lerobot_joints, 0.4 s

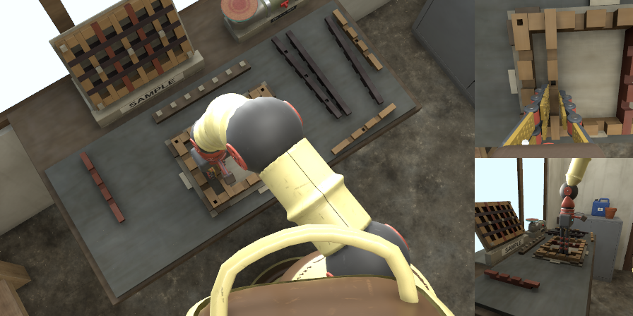R joints -30 26 45 91 1 17 5, 460 252 62, 0 1 -100, 41 -91 -1, 15. Torso joints 410. Camera 73 236 1479, 28 -3 -96, -15 -99 -1
{"j1.pos": -30.1, "j2.pos": 26.4, "j3.pos": 45.1, "j4.pos": 90.6, "j5.pos": 1.0, "j6.pos": 17.3, "j7.pos": 5.1, "grip.pos": 11, "t1.pos": 409.6}

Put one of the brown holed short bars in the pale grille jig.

{"j1.pos": -29.9, "j2.pos": 26.9, "j3.pos": 45.1, "j4.pos": 90.2, "j5.pos": 1.3, "j6.pos": 17.4, "j7.pos": 4.6, "grip.pos": 0, "t1.pos": 409.6}
